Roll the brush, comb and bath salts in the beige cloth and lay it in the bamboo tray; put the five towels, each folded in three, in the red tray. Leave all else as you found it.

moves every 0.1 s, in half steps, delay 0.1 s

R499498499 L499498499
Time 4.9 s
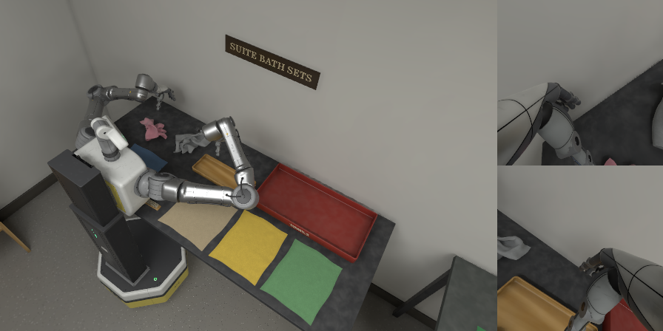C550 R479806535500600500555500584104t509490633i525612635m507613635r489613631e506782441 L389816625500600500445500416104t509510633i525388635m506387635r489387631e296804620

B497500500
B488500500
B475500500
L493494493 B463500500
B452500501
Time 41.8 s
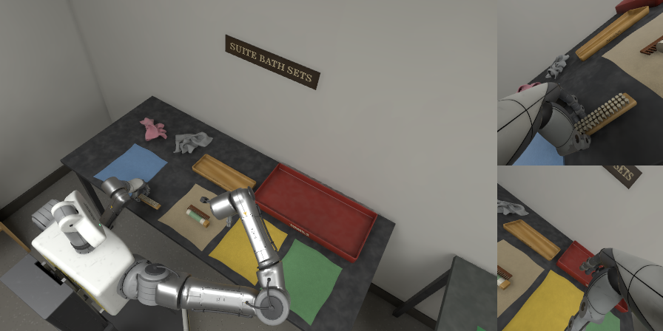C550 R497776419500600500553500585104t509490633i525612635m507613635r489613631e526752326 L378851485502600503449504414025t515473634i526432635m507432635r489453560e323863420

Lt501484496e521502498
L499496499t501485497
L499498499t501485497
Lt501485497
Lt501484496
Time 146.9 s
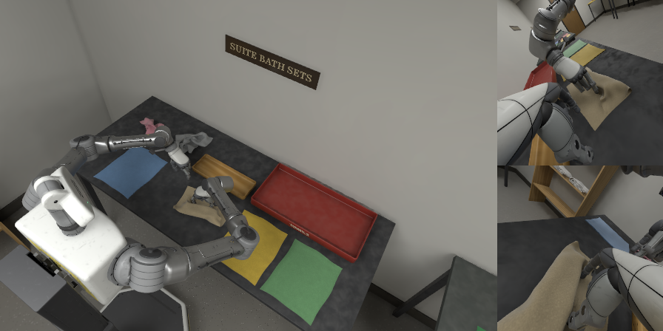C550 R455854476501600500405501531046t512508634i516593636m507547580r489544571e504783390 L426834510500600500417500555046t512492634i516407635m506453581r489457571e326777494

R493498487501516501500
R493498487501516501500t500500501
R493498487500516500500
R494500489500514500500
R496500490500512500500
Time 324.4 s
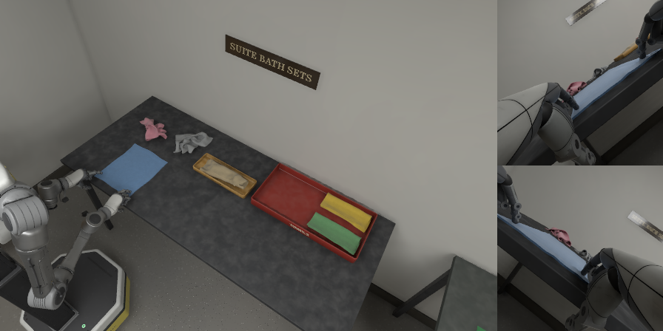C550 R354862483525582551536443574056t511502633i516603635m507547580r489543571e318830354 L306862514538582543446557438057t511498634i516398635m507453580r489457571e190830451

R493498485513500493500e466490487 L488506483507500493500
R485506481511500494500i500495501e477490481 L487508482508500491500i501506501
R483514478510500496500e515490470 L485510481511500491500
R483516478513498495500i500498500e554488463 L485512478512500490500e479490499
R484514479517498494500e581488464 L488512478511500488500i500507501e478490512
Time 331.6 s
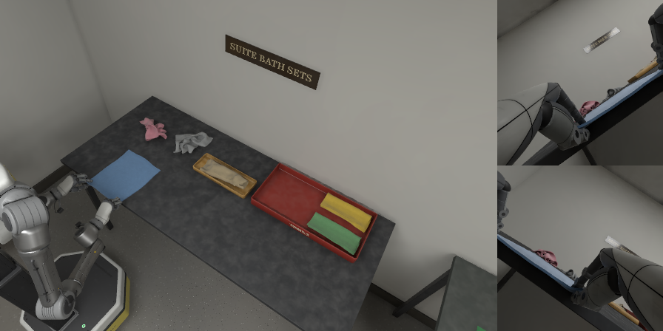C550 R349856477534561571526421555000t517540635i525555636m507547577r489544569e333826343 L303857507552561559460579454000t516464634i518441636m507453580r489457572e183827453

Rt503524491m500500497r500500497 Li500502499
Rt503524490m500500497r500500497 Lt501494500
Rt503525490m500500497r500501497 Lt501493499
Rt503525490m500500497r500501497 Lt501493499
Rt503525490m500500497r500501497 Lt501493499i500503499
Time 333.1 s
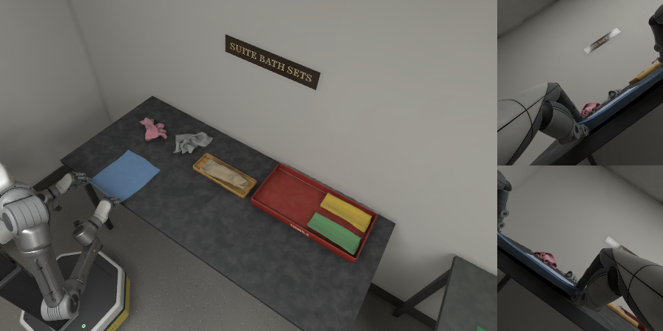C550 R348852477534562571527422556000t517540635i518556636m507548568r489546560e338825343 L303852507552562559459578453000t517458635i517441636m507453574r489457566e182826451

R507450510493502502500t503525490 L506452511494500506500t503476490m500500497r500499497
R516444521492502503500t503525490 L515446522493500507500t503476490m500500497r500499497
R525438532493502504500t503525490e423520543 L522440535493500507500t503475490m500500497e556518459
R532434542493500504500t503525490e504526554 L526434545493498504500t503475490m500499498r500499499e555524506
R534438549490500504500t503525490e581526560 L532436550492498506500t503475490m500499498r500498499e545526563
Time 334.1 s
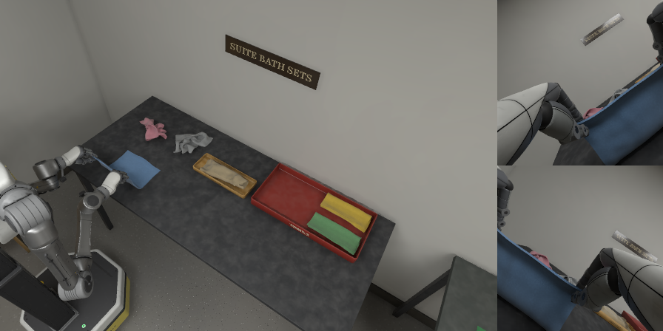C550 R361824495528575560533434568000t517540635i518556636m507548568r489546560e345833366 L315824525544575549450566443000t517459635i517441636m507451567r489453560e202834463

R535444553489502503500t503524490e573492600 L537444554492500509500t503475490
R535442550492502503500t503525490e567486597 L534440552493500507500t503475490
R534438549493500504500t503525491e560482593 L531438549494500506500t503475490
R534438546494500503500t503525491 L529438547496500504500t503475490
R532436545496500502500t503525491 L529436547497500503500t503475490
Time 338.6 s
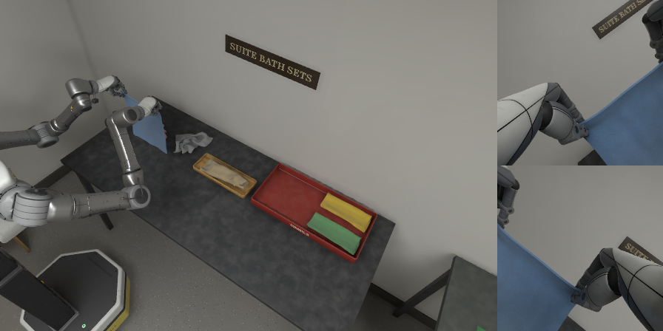C550 R397765549521587545537450578000t517540635i518555636m507548568r489546560e388795445 L351765580534587537442550435000t517459635i517442636m507451567r489453560e259796531

Rt503525490 Lt503475490
Rt503525490 Lt503475490
Rt503525490 Lt503475490
Rt503525490 Lt503475490
Rt503525490 Lt503475490
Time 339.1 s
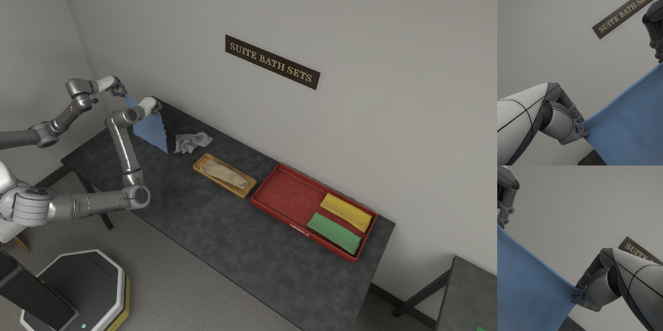C550 R397765549521587545537450578000t517540635i518555636m507548568r489546560e388795445 L351765580534587537442550435000t517459635i518442636m507451567r489453560e259796531

Rt503525490 Lt503475490
Rt503525490 Lt503475490
Rt503525490 Lt503475490
Rt503525490 Lt503475490
Rt503525490 Lt503475490
Rt503525490 Lt503475490
Rt503525490 Lt503475490
Rt503525490 Lt503475490
Rt503525490 Lt503475490
Rt503525490 Lt503475490
Rt503525490 Lt503475490
Rt503525490 Lt503475490
Rt503525490 Lt503475490 B500499500
Rt503525490 Lt503475490 B501495500
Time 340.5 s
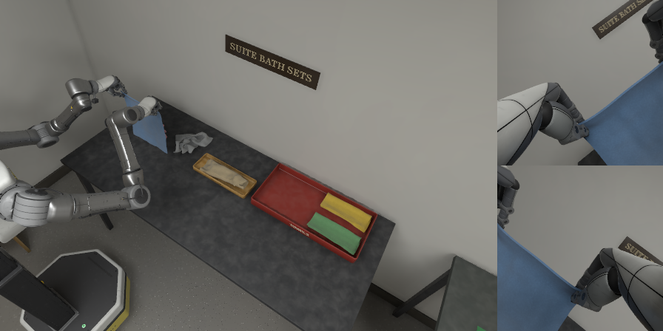C550 R397765549522587545537450578000t517540635i518555636m507548568r489546560e388795445 L351765580534586537442550435000t517459635i518442636m507451567r489453560e260796531

Rt503525490 Lt503475490 B502490500
Rt503525490 Lt503475490 B504484500
R507502496t503525490 Lt503475490 B505478500
Rt503525490 Lt503475490 B506472500
Rt503525490 Lt503475490 B507467500
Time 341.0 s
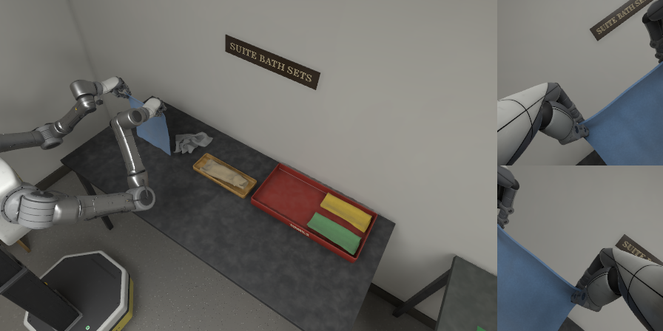C550 R404765547522587545537450578000t517540635i518555636m507548568r489546560e394795442 L358765578534586537443550435000t517459635i518442636m507451567r489453560e265796528

Rt503525490 Lt503475490 B508462499
Rt503525490 Lt503475490 B509457499
Rt503525490 Lt503475490 B510452500
Rt503525490 Lt503475490 B511448500
Rt503525490 Lt503475490 B512444499
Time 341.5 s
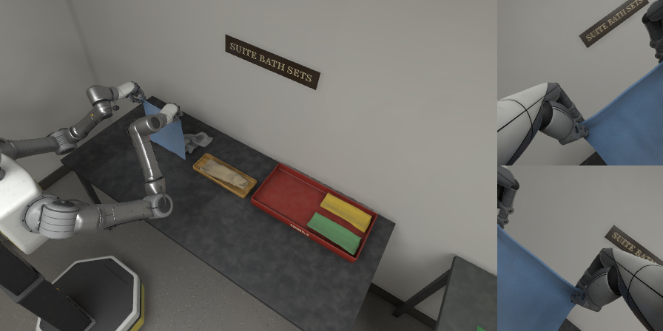C550 R425765538522587545537450578000t517540635i518555636m507548568r489546560e414795434 L379765569534586537442550435000t517459635i518442636m507451567r489453560e285796520

Rt503525490 Lt503475490 B513440499
Rt503525490 Lt503475490 B514437500
Rt503525490 Lt503475490 B514434500
Rt503525490 Lt503475490 B514431499
Rt503525490 Lt503475490 B515429499
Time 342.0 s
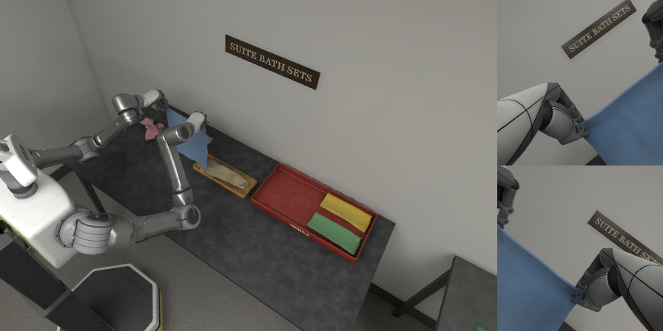C550 R457765526522587545537450578000t517540635i518555636m507548568r489546560e444795422 L411765557534586537442550436000t517459635i518442636m507451567r489453560e316796509

Rt503525490 Lt503475490 B516427499
Rt503525490 Lt503475490 B516426500
Rt503525490 Lt503475490 B516425500
Rt503525490 Lt503475490 B516425499
Rt503525490 Lt503475490 B516426499
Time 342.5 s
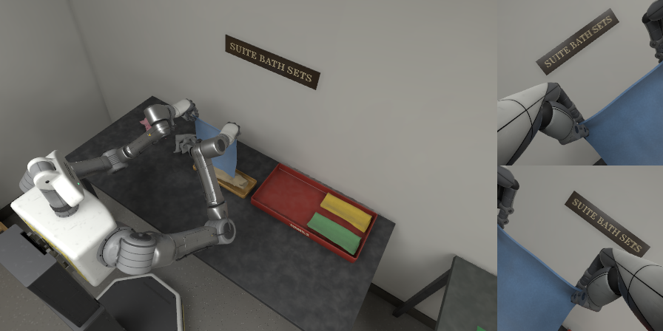C550 R498765509522587545537450578000t517540635i518555636m507548568r489546560e488795404 L452765540534586537442550436000t517459635i518442636m507451567r489453560e360796491

Rt503525490 Lt503475490 B515426499
Rt503525490 Lt503475490 B515427499
Rt503525490 Lt503475490 B515427500
Rt503525490 Lt503475490 B515430500
Rt503525490 Lt503475490 B515432499
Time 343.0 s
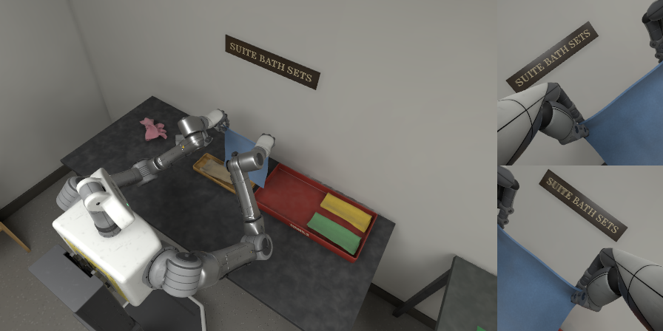C550 R531765495522587545537450578000t517540635i518555636m507548568r489546560e517795392 L485765526534586537442550436000t517459635i518442636m507451567r489453560e390796479

R499500499500502500500t503525490 Lt503475490 B514435499
Rt503525490 Lt503475490 B513438500
Rt503525490 Lt503475490 B513441500
Rt503525490 Lt503475490 B512445499
Rt503525490 Lt503475490 B511449499
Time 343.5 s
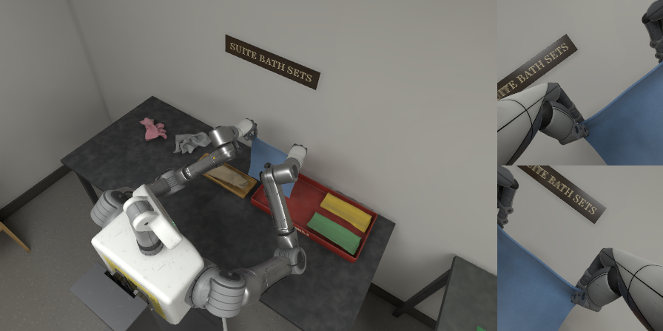C550 R563765482522587545538450578000t517540635i518555636m507548568r489546560e549795379 L517765514534586537442550436000t517459635i517442636m507451567r489453560e422796466

Rt503525490 Lt503475490 B510454500
Rt503525490 Lt503475490 B509458500
Rt503525490 Lt503475490 B507464500
Rt503525490 Lt503475490 B506469500
Rt503525490 Lt503475490 B506474500
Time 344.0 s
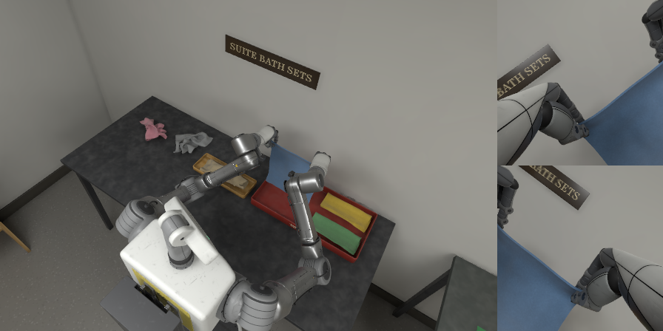C550 R584765474522587545538450578000t517540635i518555636m507548568r489546560e572795370 L538765505534587537442550436000t517459635i517442636m507451567r489453560e444796457

Rt503525490 Lt503475490 B505479499
Rt503525490 Lt503475490 B503485499
Rt503525490 Lt503475490 B502491500
Rt503525490 Lt503475490
Rt503525490 Lt503475490
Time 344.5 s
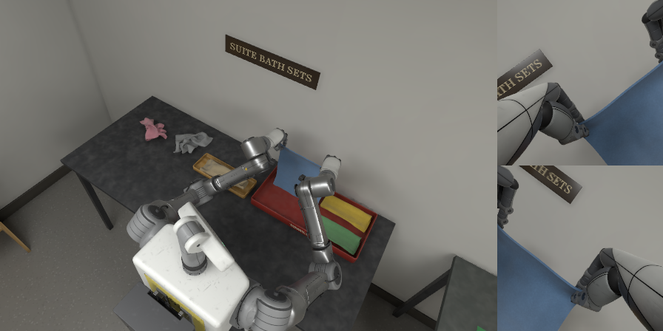C550 R592765470522587545538450578000t517540635i518555636m507548568r489546560e581795366 L547765501534586537442550436000t517459635i517442636m507451567r489453560e454796453

Rt503525490 Lt503475490
Rt503525490 Lt503475490
Rt503525490 Lt503475490
Rt503525490 Lt503475490
Rt503525490 Lt503475490
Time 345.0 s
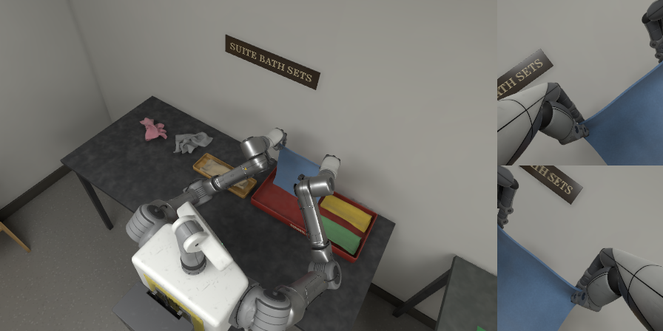C550 R592765470522587545538450578000t517540635i518555636m507548568r489546560e581795366 L546765502534586537442550436000t517459635i517442636m507451567r489453560e454796453

Rt503525490 Lt503475490
Rt503525490 Lt503475490
Rt503525490 Lt503475490
R499498499t503525490 L499498499t503475490
Rt503525490 Lt503475490
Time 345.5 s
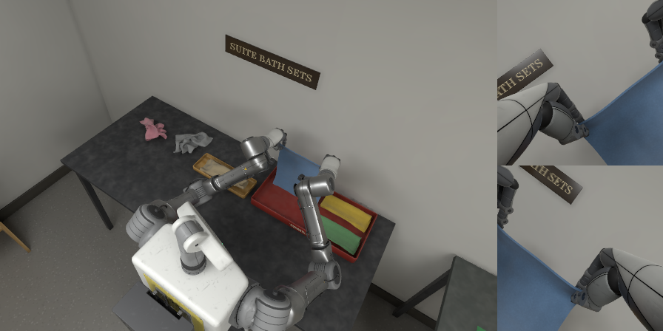C550 R592765471522587545538450578000t517540635i518555636m507548568r489546560e581795366 L546765502534586537442550436000t517459635i517442636m507451567r489453560e454796453

Rt503525490 Lt503475490
Rt503525490 Lt503475490
Rt503525490 Lt503475490
Rt503525490 Lt503475490
Rt503525490 Lt503475490
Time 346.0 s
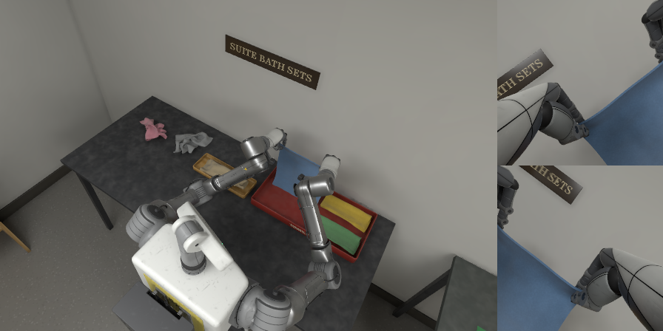C550 R592765471522587545538450578000t517540635i518555636m507548568r489546560e581795366 L546765502534586537442550436000t517459635i517442636m507451567r489453560e454796453

Rt503525490 Lt503475490
Rt503525490 Lt503475490
Rt503525490 Lt503475490
Rt503525490 Lt503475490
Rt503525490 Lt503475490
Rt503525490 Lt503475490
Rt503525490 Lt503475490
Rt503525490 Lt503475490
Rt503525490 Lt503475490
Rt503525490 Lt503475490
Rt503525490 Lt503475490
Rt503525490 Lt503475490
R500498503t503525490 L499498501t503475490
R502498507t503525490 L500498508t503475490
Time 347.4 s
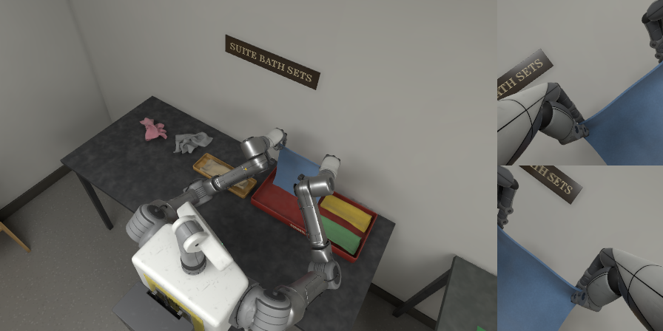C550 R592765471522587545538450578000t517540635i518555636m507548568r489546560e581795366 L546765502534586537442550436000t517459635i517442636m507451567r489453560e454796453

R503498517t503525490 L502498518t503475490
R505498524t503525490 L502498524t503475490
R508498535500498500500t503525490 L504498534t503475490
R509500542t503525490 L505498541500498500500t503475490
R511500546t503525490 L508500546t503475490
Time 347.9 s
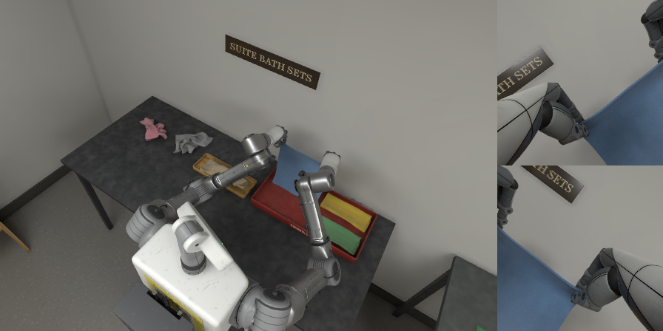C550 R593765478522587545538450578000t517540635i518555636m507548568r489546560e580792371 L547765509534587537442550436000t517459635i517442636m507451567r489453560e454794455

R514502546t503525490 L510500545t503475490
R515502545t503525490 L511502544t503475490
R516502541t503525490 L512502542501498499500t503475490
R519502538501498499500t503525490 L516502541t503475490
R522506538t503525490 L519502538t503475490
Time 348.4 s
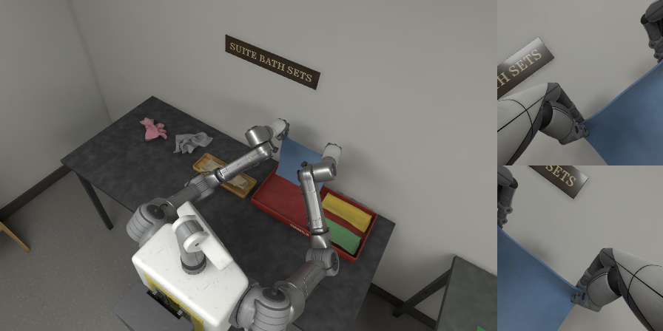C550 R597766489521587545538451578000t517540635i518555636m507548568r489546560e579787376 L550766519533587537442550435000t517459635i517442636m507451567r489453560e456790457

R525510535t503525490 L519510535t503475490
R523516533t503525490 L521514533t503475490
R522522532t503525490 L521522533t503475490
R522528529t503525490 L519528532t503475490
R520530525t503525490 L518530528t503475490
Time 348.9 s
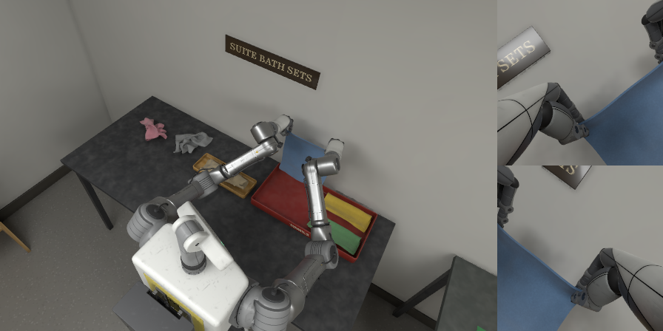C550 R603770499521587545537450579000t517540635i518555636m507548568r489546560e577783381 L556770529533587537443550435000t517459635i517442636m507451567r489453560e460786458

R517530522t503525490 L516530524t503475490
R513526518t503525490 L512526520t503475490
R510520512t503525490 L509520514t503475490
R507512507t503525490 L504514510t503475490
R504508504t503525490 L502510504t503475490
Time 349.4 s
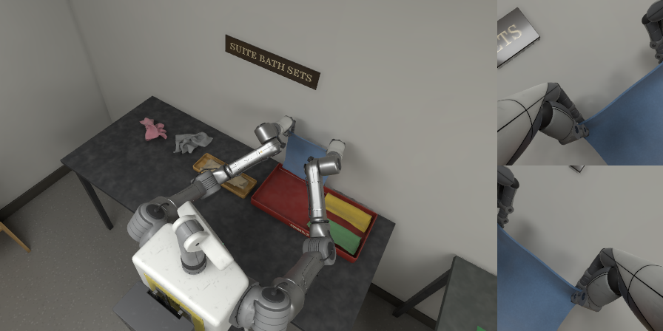C550 R607778506521587545537450579000t517540635i518555636m507548568r489546560e575782383 L561777536533587537443550435000t517459635i518442636m507451567r489453560e463785457

Rt503525490 L500504500t503475490
Rt503525490 L499500499t503475490
Rt503525490 Lt503475490
Rt503525490 Lt503475490
Rt503525490 Lt503475490
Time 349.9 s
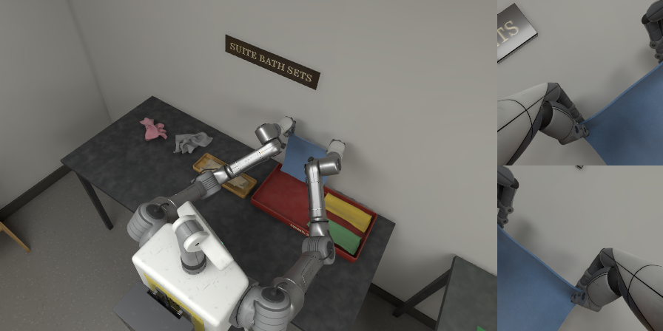C550 R608779507521587545537450578000t517540635i518555636m507548568r489546560e575782383 L561779537534586538443550435000t517459635i518442636m507451567r489453560e463785457

Rt503525490 Lt503475490
Rt503525490 Lt503475490
Rt503525490 Lt503475490
Rt503525490 Lt503475490
Rt503525490 Lt503475490
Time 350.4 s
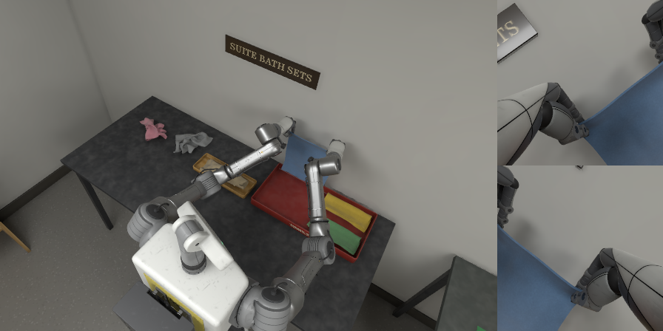C550 R608779507521587545537450578000t517540635i518555636m507548568r489546560e575782383 L561779537534586538443550435000t517459635i517442636m507451567r489453560e463785457

Rt503525490 Lt503475490
Rt503525490 Lt503475490
Rt503525490 Lt503475490
Rt503525490 Lt503475490
Rt503525490 Lt503475490
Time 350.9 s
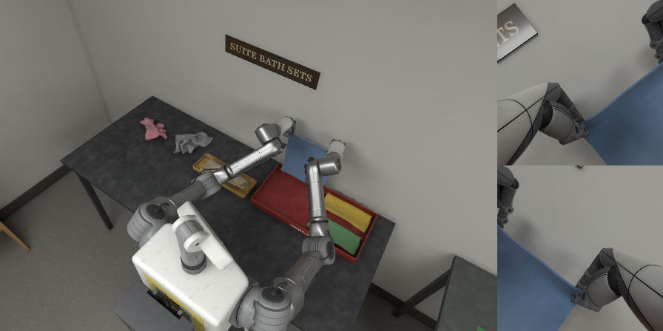C550 R608779507521587545537450578000t517540635i518555636m507548568r489546560e575782383 L561779537534586538443550435000t517459635i517442636m507451567r489453560e463785457

Rt503525490 Lt503475490
Rt503525490 Lt503475490
Rt503525490 Lt503475490
Rt503525490 Lt503475490
Rt503525490 Lt503475490
R500498497t503525490 Lt503475490
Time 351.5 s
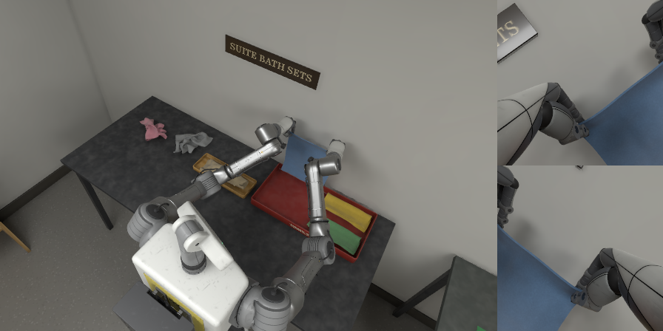C550 R608779507521587545537450578000t517540635i518555636m507548568r489546560e575782383 L561779537534586538443550435000t517459635i517442636m507451567r489453560e463785457

Rt503525490 Lt503475490
Rt503525490 Lt503475490
Rt503525490 Lt503475490
R501502499t503525490 L500502500t503475490
R504506501t503525490 L502508504t503475490
R506512506t503525490 L504514507t503475490
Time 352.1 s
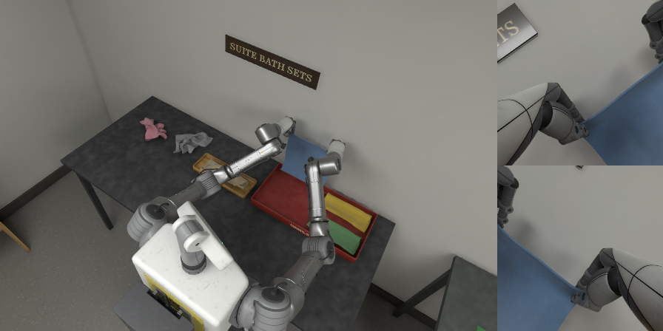C550 R608780507521587545537450578000t517540635i518555636m507548568r489546560e575782384 L561779537533586538443550435000t517459635i517442636m507451567r489453560e463785457

R507518507t503525490 L504516507t503475490
R503520503t503525490 L502518504t503475490
R498518496t503525490 L497518497t503475490
R488514480t503525490 L487516482t503475490
R478512465t503525490 L477512467t503475490
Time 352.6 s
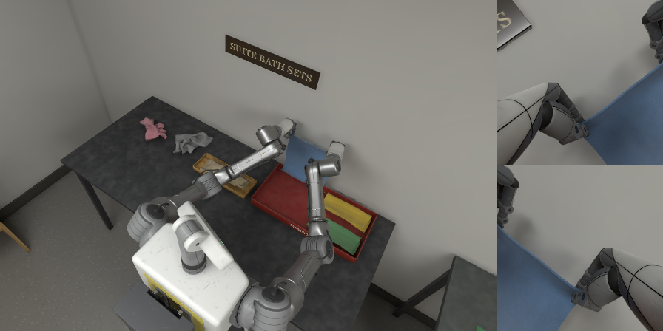C550 R609784508522587545537450578000t517540635i518555636m507548568r489546560e574783384 L562784539533586538443550435000t517459635i517442636m507451567r489453560e464786456

R474512458t503525490e505534472 L472510460t503475490
R474514458t503525490e505532472 L472512460t503475490e473530491
R478520462t503525490 L474520464t503475490
R479528467t503525490 L477528469t503475490
R481532471t503525490 L481532471t503475490
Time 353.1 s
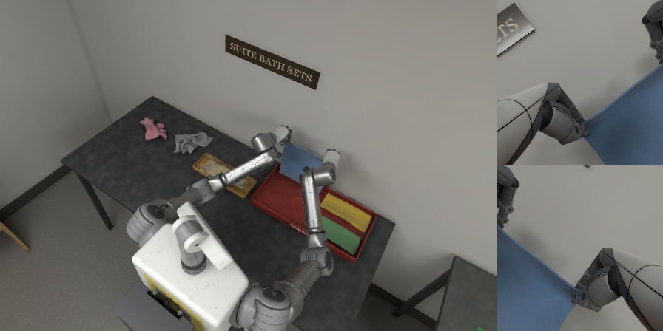C550 R603788499522586546537449578000t517540635i518555636m507548568r489546560e574792376 L557788530534586538443551435000t517459635i517442636m507451567r489453560e457795453

R482534472t503525490 L481532471t503475490
R484534471t503525490 L481532471t503475490
R482534469t503525490 L482532472t503475490
R482532472t503525490 L481532474t503475490
R484532473t503525490 L481534474t503475490
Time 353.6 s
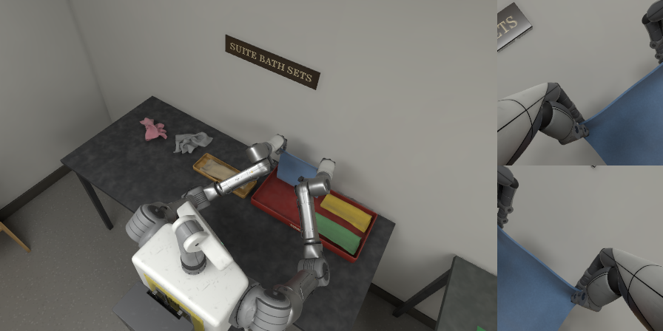C550 R598797492522586545537450578000t517540635i518555636m507548568r489546560e572801369 L552796523534586538443551435000t517459635i517442636m507451567r489453560e452804448

R487532476t503525490 L484532476t503475490
R487528479t503525490 L487526482t503475490
R491522483t503525490 L488522486t503475490
R494518486t503525490 L490516488t503475490
R494512489t503525490 L493512490t503475490
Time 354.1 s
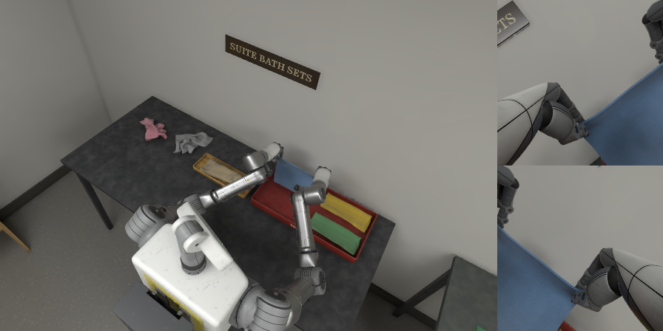C550 R595804487522586545537450578000t517540635i518555636m507548568r489546560e570807363 L549804518534586538443551435000t517459635i517442636m507451567r489453560e447810443

R494508492t503525490 L496508493t503475490
R497504494t503525490 L496504496t503475490
Rt503525490 Lt503475490
Rt503525490 Lt503475490
Rt503525490 Lt503475490
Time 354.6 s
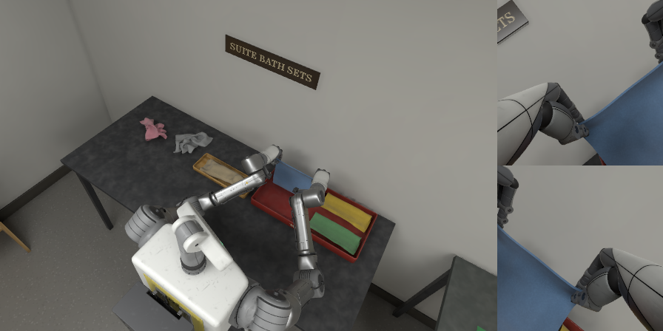C550 R594807486522586545537450578000t517540635i518555636m507548568r489546560e569809362 L548807516534586538443551435000t517459635i517442636m507451567r489453560e446811442

Rt503525490 Lt503475490
Rt503525490 Lt503475490
Rt503525490 Lt503475490
Rt503525490 Lt503475490
Rt503525490 Lt503475490
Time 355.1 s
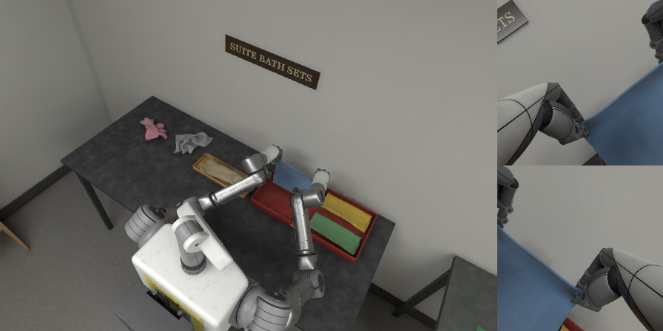C550 R594807486522587545537450578000t517540635i518555636m507548568r489546560e569809362 L548807516534586538443551435000t517459635i517442636m507451567r489453560e446811442

Rt503525490 Lt503475490
Rt503525490 Lt503475490
Rt503525490 Lt503475490
Rt503525490 Lt503475490
Rt503525490 Lt503475490
Rt503525490 Lt503475490
R501502501t503525490 L499502501t503475490
R504506504t503525490 L503504506t503475490
R507508510t503525490 L506508511t503475490
R512510514t503525490 L509510517t503475490
R517514522t503525490 L515514525t503475490
